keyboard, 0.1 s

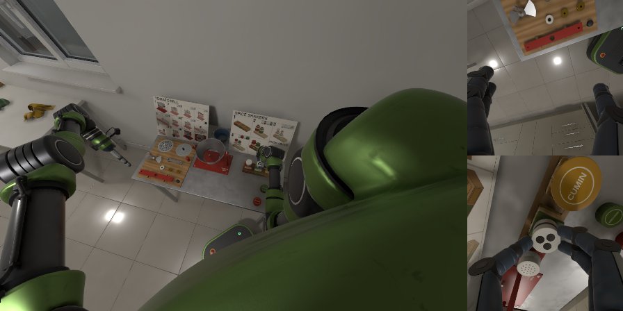R 170 887 464, -6 100 -1, 29 1 -96, 31, tips 0 -24 145, 12 24 147, -12 23 147. L -562 661 390, -2 100 3, 78 4 -63, 126, tips 0 75 145, 12 -74 147, -12 -74 147. Base. Camera 1802, 0 86 51, 100 0 0

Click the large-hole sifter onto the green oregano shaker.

R> f1 l1 x15
